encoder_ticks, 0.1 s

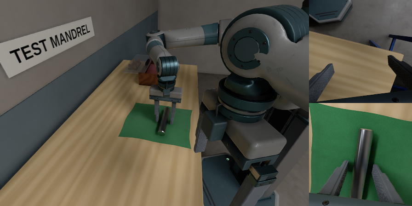R joints 79 28 -89 118 -101 91 24, 493 -74 21, 0 0 -100, 91 -41 0, 56. L joints 97 59 -80 120 -78 103 -117, 497 317 209, 0 0 -100, 0 100 0, 128. Torso joints 697. Base. Camera 654 478 519, -17 -80 -58, -98 20 0
2949,2365,1039,3395,904,3087,2323,56,3157,2722,1143,3416,1160,3215,713,128,697,0,0,2048

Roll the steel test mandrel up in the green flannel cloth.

2963,2363,1049,3402,924,3098,2331,56,3157,2722,1143,3416,1160,3215,713,128,697,0,0,2048
